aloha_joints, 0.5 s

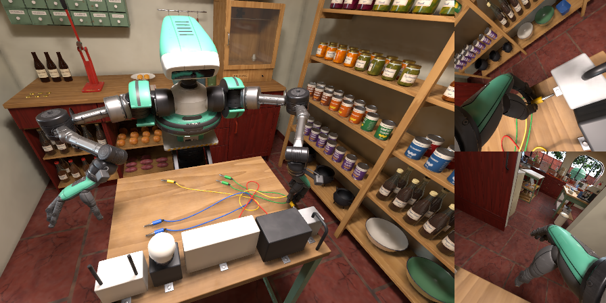R joints 81 78 -73 124 -141 109 -51, 477 -415 105, 31 -14 -94, 5 -98 17, 96, tips 15 -12 123, 21 106 124, 4 106 125, -13 107 122, -28 104 102. L joints 116 53 -114 92 -92 92 -45, 538 304 49, 4 -34 -94, 13 -93 34, 7, tips 15 -34 125, 24 -56 126, 7 -55 125, -11 -43 56, -22 -42 51. Torso joints 207. Base. Camera 980 -132 658, -77 28 -58, 30 95 5
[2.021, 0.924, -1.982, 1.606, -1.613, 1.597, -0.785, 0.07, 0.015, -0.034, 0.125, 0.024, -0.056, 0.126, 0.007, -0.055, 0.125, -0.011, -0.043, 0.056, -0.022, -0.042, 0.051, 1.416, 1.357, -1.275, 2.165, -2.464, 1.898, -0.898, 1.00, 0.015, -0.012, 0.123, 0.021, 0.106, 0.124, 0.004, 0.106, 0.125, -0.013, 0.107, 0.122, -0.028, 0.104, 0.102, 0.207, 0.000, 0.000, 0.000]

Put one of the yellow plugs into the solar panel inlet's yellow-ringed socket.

[2.003, 0.880, -1.976, 1.523, -1.600, 1.602, -0.808, 0.00, 0.016, -0.050, 0.120, 0.022, -0.047, 0.123, 0.005, -0.047, 0.122, -0.011, -0.043, 0.055, -0.021, -0.041, 0.052, 1.416, 1.356, -1.275, 2.164, -2.464, 1.897, -0.899, 1.00, 0.015, -0.012, 0.123, 0.021, 0.106, 0.124, 0.004, 0.106, 0.125, -0.013, 0.107, 0.122, -0.028, 0.104, 0.102, 0.207, 0.000, 0.000, 0.000]
